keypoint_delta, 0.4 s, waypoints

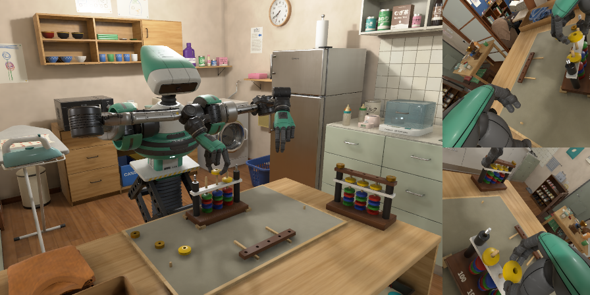R -21 376 1045, 1 100 -4, 88 -3 -48, 31, tips 15 21 124, 23 67 125, 6 68 125, -10 43 56, -22 42 51. L 218 328 1171, 0 100 0, 7 0 100, 54, tips 15 -12 125, 23 -81 126, 6 -81 126, -10 -40 66, -21 -39 59. Base. Camera 557, 0 27 96, 100 2 0

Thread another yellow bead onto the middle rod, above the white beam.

R500531500513499493487500508t500511498i500495499m500494498r500500500l500500500 L500500500500500495500500504t500500500i500500500m500500500r500500500l500500500
